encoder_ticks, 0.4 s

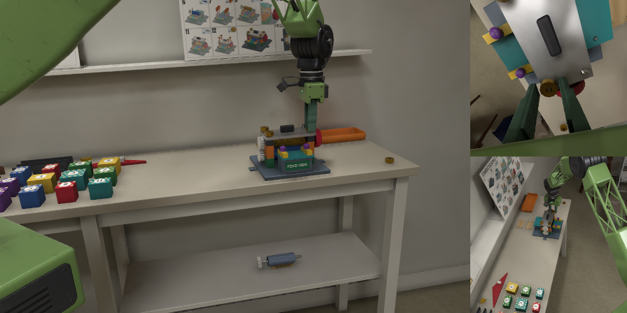R joints 8 50 90 0 40 -132, 940 -115 111, 0 1 -100, 83 56 0, 31. Torso joints 681. Base. Camera -22 -498 382, 79 53 -32, 54 -84 -5
2134,2612,3073,2053,2509,544,31,681,0,0,2048

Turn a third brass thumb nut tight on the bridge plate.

2133,2612,3073,2050,2509,377,0,681,0,0,2048
